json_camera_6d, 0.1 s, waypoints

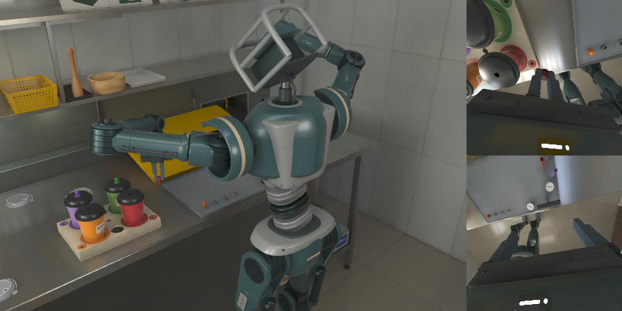R 192 -303 1719, 2 90 43, 79 -28 55, 110. L -269 77 1521, 2 90 43, 99 -8 13, 13. Base. Camera 902, -2 -90 -43
{"right": {"position": [0.192, -0.303, 1.719], "rotation": [-0.615, -0.327, 0.718, 0.789, -0.277, 0.549], "gripper": 0.110}, "left": {"position": [-0.269, 0.077, 1.521], "rotation": [-0.153, -0.425, 0.892, 0.988, -0.082, 0.131], "gripper": 0.013}, "base": [0.000, 0.000, 0.000]}

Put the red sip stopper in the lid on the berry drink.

{"right": {"position": [0.192, -0.303, 1.718], "rotation": [-0.615, -0.327, 0.718, 0.789, -0.278, 0.549], "gripper": 0.110}, "left": {"position": [-0.350, 0.077, 1.477], "rotation": [-0.161, -0.418, 0.894, 0.987, -0.087, 0.137], "gripper": 0.009}, "base": [0.000, 0.000, -0.001]}
